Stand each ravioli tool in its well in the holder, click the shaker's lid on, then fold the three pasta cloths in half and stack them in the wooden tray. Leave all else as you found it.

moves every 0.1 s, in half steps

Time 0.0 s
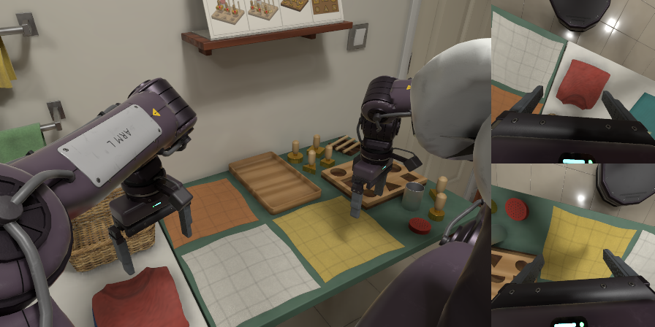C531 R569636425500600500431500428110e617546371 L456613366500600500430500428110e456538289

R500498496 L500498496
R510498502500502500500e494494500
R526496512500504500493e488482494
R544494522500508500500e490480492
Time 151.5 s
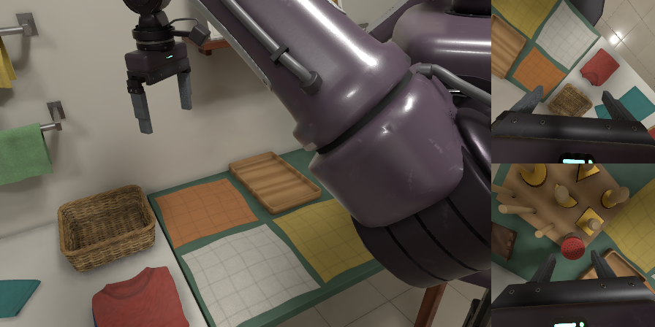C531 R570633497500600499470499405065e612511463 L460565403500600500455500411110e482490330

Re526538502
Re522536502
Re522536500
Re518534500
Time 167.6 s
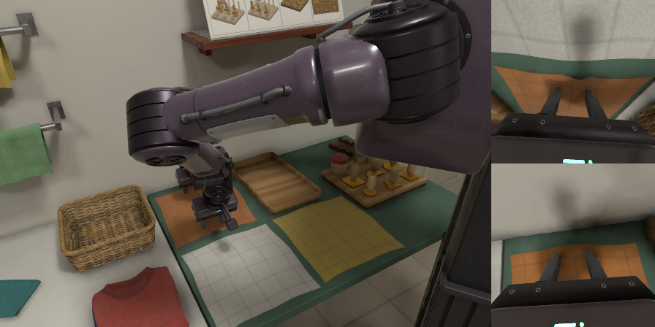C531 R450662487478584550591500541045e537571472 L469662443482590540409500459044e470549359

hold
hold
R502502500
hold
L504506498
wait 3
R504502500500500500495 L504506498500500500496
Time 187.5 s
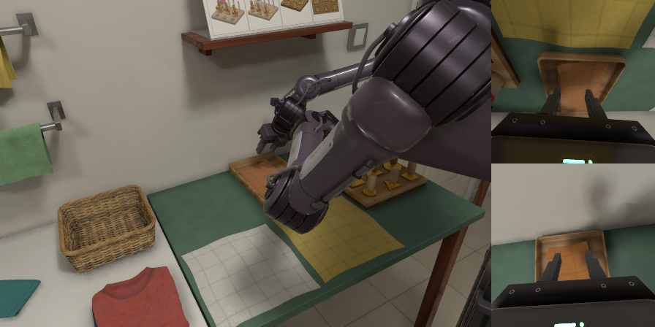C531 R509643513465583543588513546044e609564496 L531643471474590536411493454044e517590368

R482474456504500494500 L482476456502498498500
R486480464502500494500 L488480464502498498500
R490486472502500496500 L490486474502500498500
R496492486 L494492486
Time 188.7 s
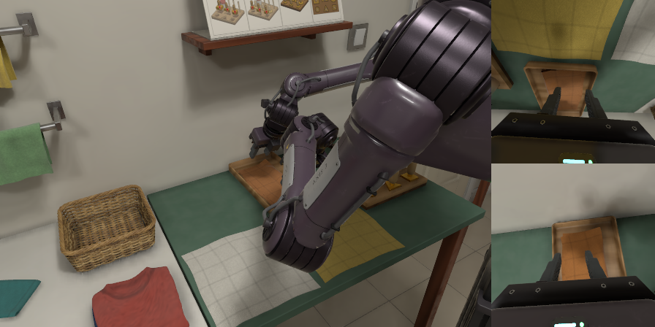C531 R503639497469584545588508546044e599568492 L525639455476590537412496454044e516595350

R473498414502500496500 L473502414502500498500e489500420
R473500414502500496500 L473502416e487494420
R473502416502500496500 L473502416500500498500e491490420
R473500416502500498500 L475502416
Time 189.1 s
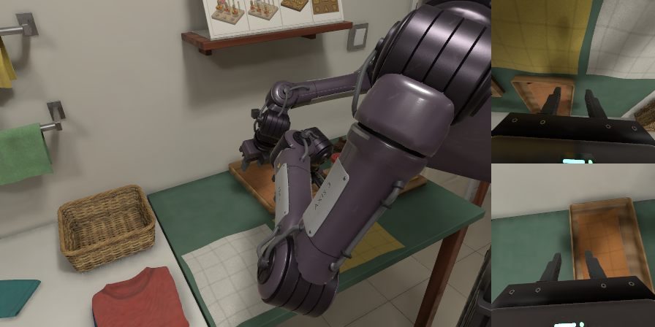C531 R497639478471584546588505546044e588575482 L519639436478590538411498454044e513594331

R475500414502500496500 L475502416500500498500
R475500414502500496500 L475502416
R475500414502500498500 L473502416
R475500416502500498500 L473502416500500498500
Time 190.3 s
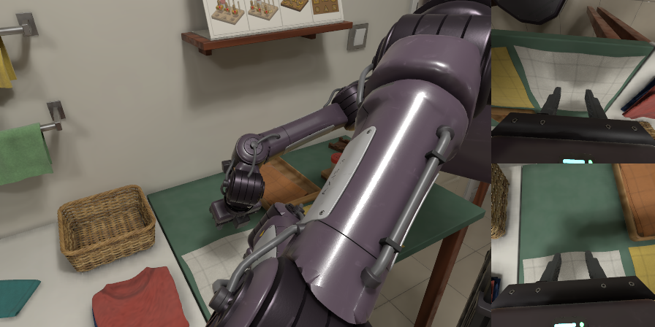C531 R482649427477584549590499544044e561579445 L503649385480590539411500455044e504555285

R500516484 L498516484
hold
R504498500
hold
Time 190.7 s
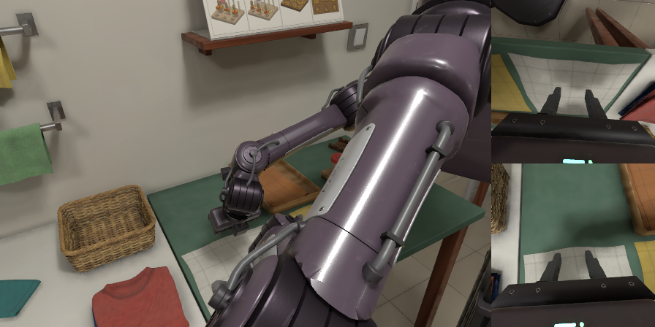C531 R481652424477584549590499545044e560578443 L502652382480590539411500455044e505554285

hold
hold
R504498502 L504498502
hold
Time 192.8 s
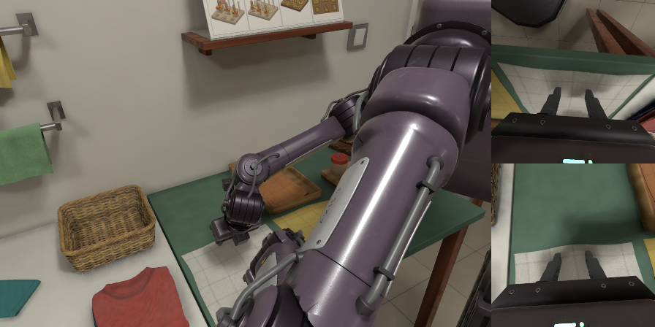C531 R481660424477584549589499545044e560585443 L503660382481590539411500455044e505562285

R504508500 L502518500
R504506500 L502518500
L502514500
R502498502 L502512500
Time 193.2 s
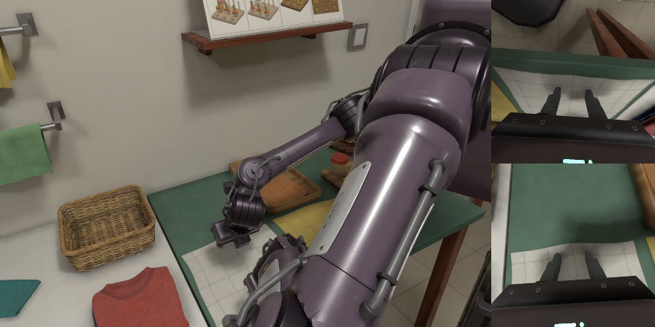C531 R482661424476584549589499545044e560585443 L503662382480590539411500455044e505564285

R500500502 L502508500
R500502502
L502506500
L502504500
R504500500
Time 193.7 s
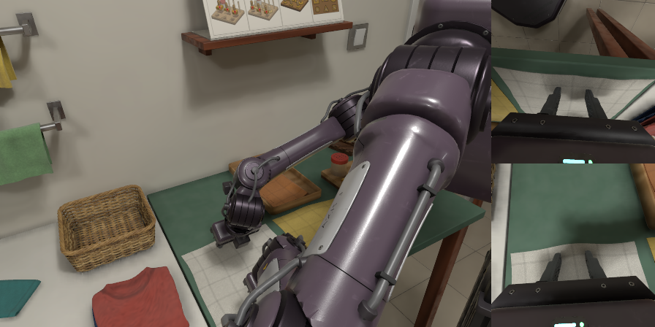C531 R481662424476584549589499545044e560585443 L503662382480590539411500455044e505564285

hold
R502502500
R502500502500500502496 L502504500500500500496
R502500502
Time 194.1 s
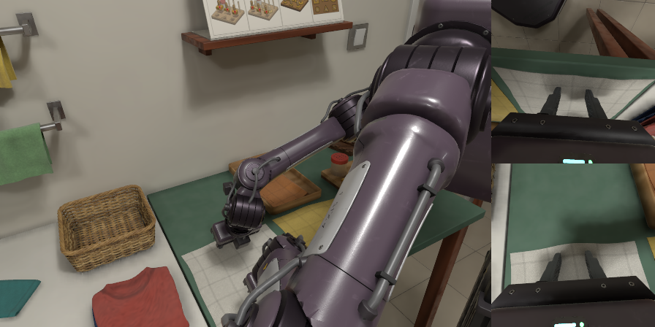C531 R482662424476584549589500545044e560585443 L503662382480590539411500455044e505564285

R502502500
L502506500
hold
hold
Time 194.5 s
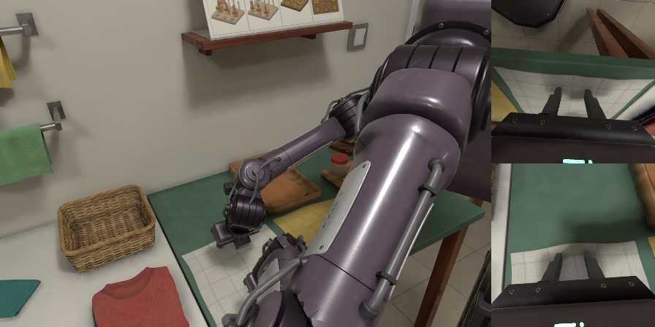C531 R482662424476584549589500545040e560585443 L503662382480590539411500455041e505564285

R502502502500500500495 L502504500500500500494
hold
R504502502500500498494 L502506500498500500494
hold
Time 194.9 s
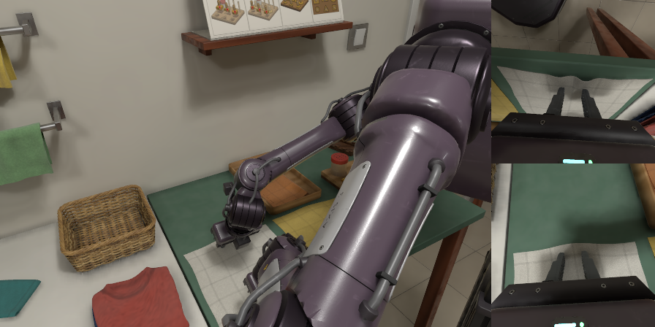C531 R481662424476584549589500545031e560585443 L503662382480590539411500455032e505564285

R504502502500500500495 L502504500500500500494
R504504502
R504504502500500500494 L502504500500500500494
hold
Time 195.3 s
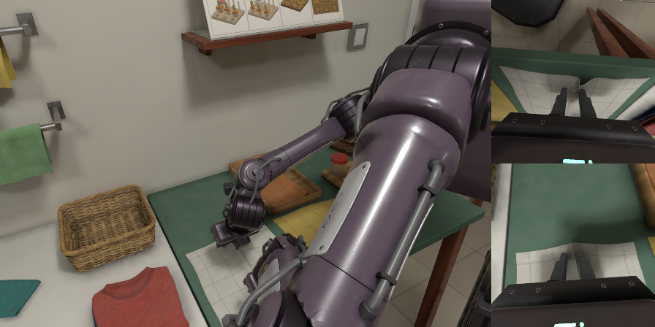C531 R481662424476584549589500545021e560585443 L503662382480590539411500455021e505564285

R504502502500500498495 L502504500498500500494
L502506500
R504502502500500500497
R504504502 L502504498
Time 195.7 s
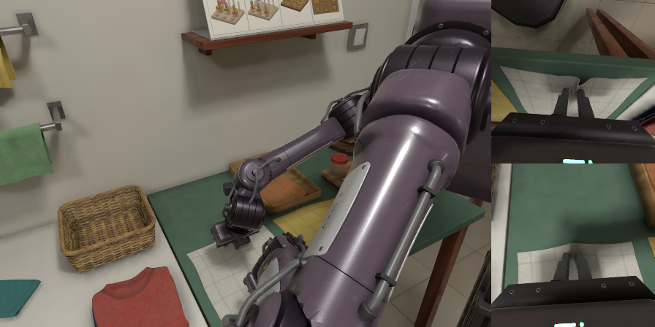C531 R481662424476584549589499545013e560585443 L503662382480590539411500455016e505564285

R504504502498500500497 L502504498500500500494
hold
R504502502500500498496 L502506498500500500497
hold
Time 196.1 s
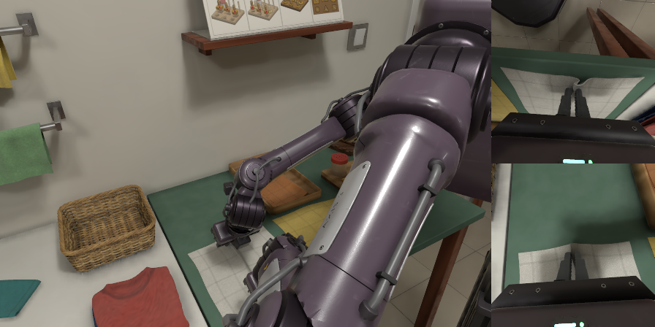C531 R482662424476584549589500545005e560585443 L503662382480590539411500455007e505564285

R502504502500500500495
L502504498
hold
R502502500
L502506498
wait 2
L502504498
R502504500
hold
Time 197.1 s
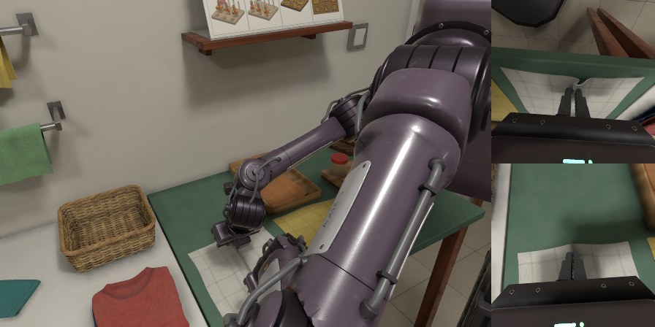C531 R482662424476584549589499545002e560585443 L503662382480590540411500455007e505564285

R502502500 L502506498
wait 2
L502504498
hold
R502504500
L502506498
R502502500
hold
L502504498
hold
R502504500
L502506498
R502502500
hold
L502504498
hold
R502504500
L502506498
R502502500
hold
L502504498
hold
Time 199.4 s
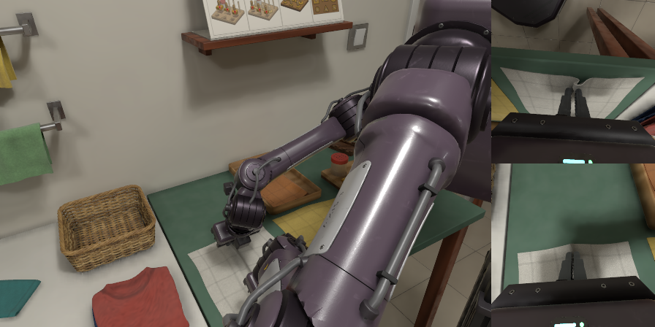C531 R482662424476584549589499545002e560585443 L503662382480590540411500455007e505564285

R502504500
hold
R502502500 L502506498
hold
hold
L502504498
R502504500
hold
R502502500 L502506498
hold
hold
L502504498
R502504500
hold
R502502500 L502506498
hold
hold
L502504498
R502504500
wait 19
L502500500500500500500
hold
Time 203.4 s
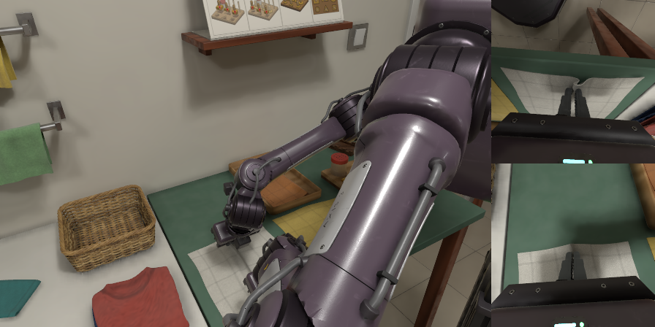C531 R482662424476584549589499545002e560585443 L503662382480590540411500455007e505564285

L502500500500500500495
hold
hold
hold
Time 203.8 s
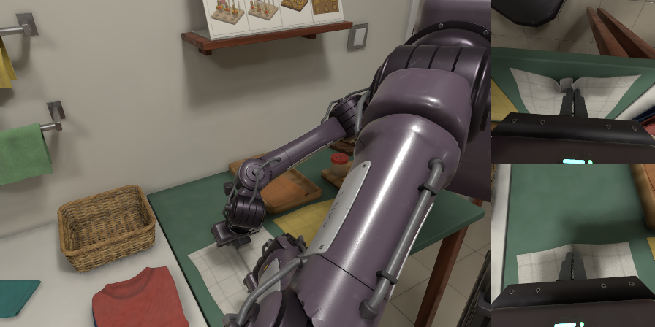C531 R482662424476584549589499545002e560585443 L502662382480590540411500455002e505564285

hold
hold
L502500500500500500510
L502500500500500500508
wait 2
L502500500500500500494
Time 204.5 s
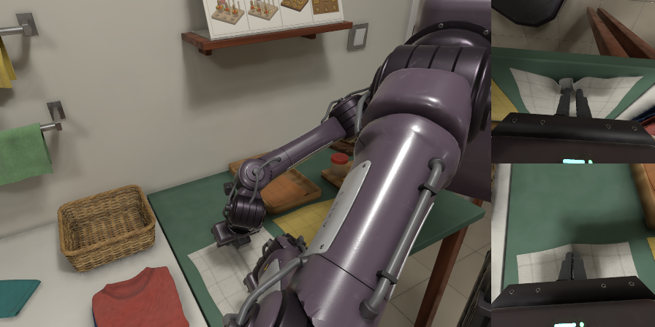C531 R482662424476584549589499545002e560585443 L503662382480590540411500455010e505564285

L502500500500500500495
hold
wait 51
L502496500498500500540
L502492500498500500540
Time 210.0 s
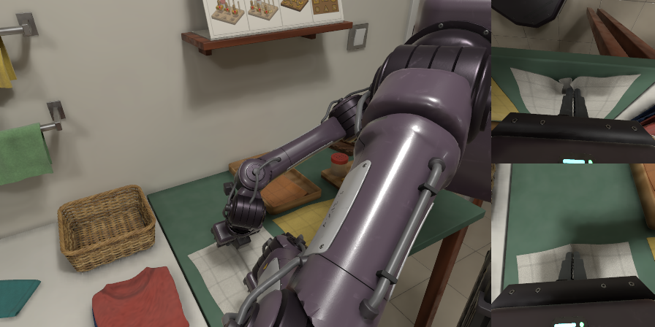C531 R482662424476584549589499545002e560585443 L503662382480590539411500455002e505564285

L502488500498500500540
L504484500500500500540
L502482500500500500529
L502486500
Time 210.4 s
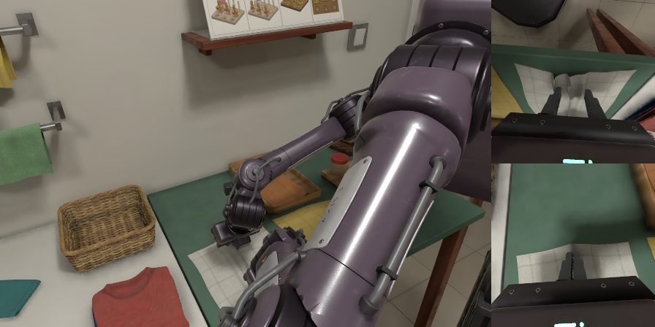C531 R482662424476584549589499545002e560585443 L503659382480590539411500455042e505562285

L502492500
hold
hold
hold
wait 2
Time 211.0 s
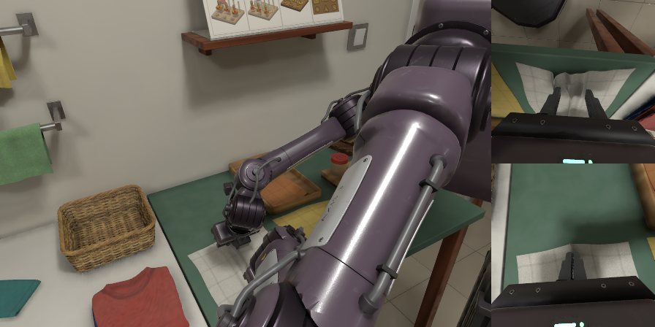C531 R482662424476584549589499545002e560585443 L503658382480590539411500455045e504561285

L506492504500500500494
L512484506500500500484
L522484508
L532488512502500502477
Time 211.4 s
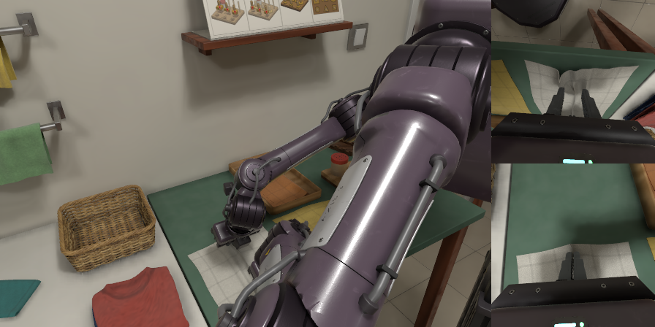C531 R482662424476584549589499545002e560585443 L506655383480590539411500455024e504561285

L538494516
L538498516500500500494
L538502516
L536506514500500500497
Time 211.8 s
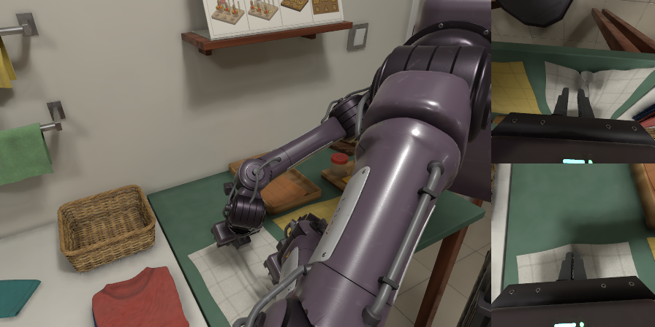C531 R482662424476584549589499545002e560585443 L514655387480590540411500455013e507567285

L532516512
L524526510
L516524506
L510518502
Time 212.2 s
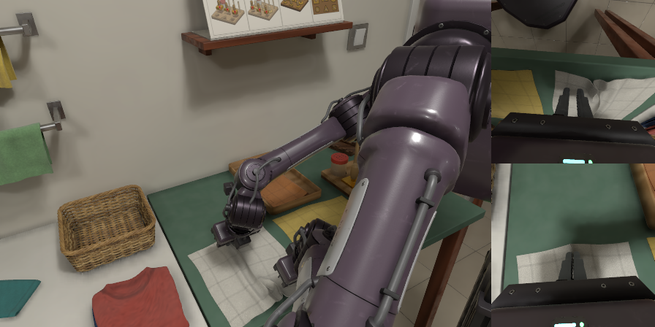C531 R482662424476584549589499545002e560585443 L518660389480590539411500455013e510573287

L504510502
L502504500
hold
hold
L502502500
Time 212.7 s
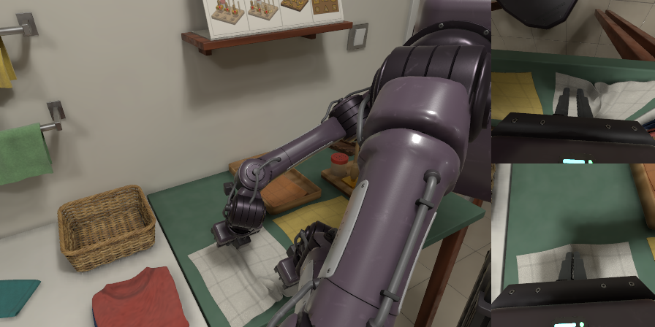C531 R482662424476584549589499545002e560585443 L518661389480590540411500455013e511574288

L502506500
L502506502
L502504502
L502504500
hold
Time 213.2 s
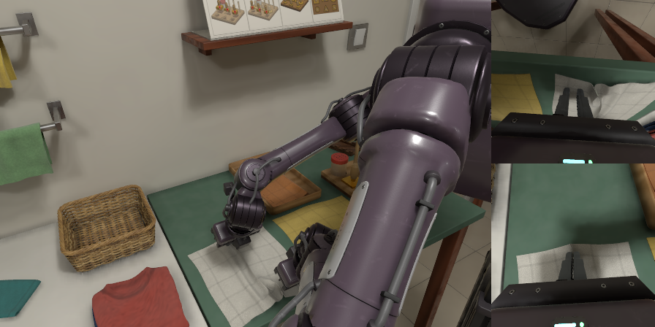C531 R482662424476584549589499545002e560585443 L518662389480590540411500455013e511574288

L506502502
L512502506
L518502510
L520502512
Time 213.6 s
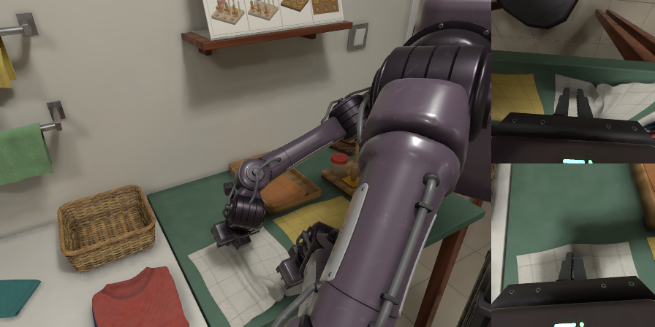C531 R482662424476584549589499545002e560585443 L520662390480590540411500455013e512576288

L520502512
L520502510
L520502510
L520502510
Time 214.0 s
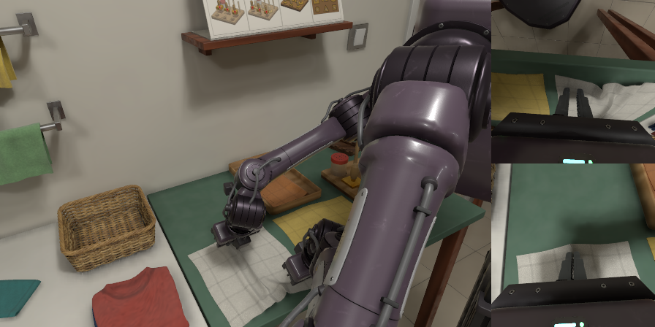C531 R482662424476584549589499545002e560585443 L523662392480590540411500455013e513579290

L520502510
L520504510
L516504510
hold
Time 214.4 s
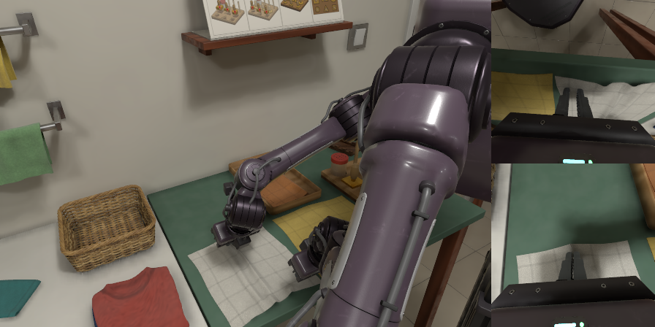C531 R482662424476584549589499545002e560585443 L526662394480590539411500455013e515582292

L508502502
hold
hold
L502490500500500500503
